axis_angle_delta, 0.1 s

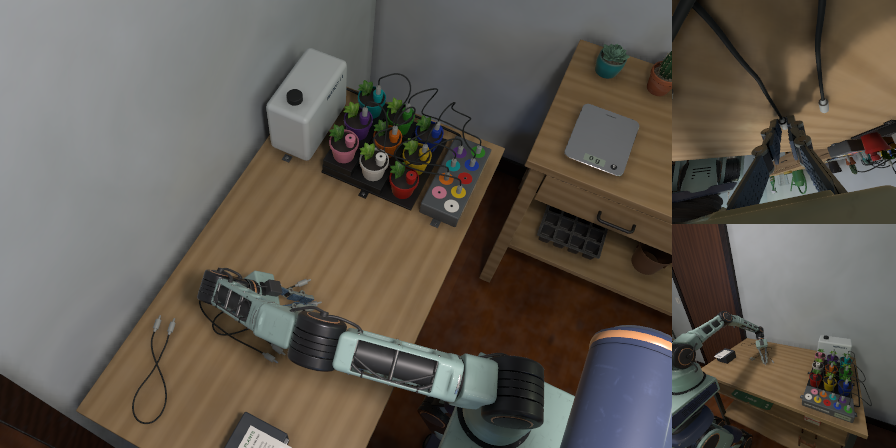R 520 -103 30, -53 -46 -71, 66 -76 0, 12. Base. Camera 179 416 1511, 22 -44 -87, -89 -46 0

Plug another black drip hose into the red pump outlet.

position: 1.1 1.0 4.4; rotation: 0.62 -0.78 -0.07 7.1; gripper: 0.0
base: 0.0 0.0 0.0
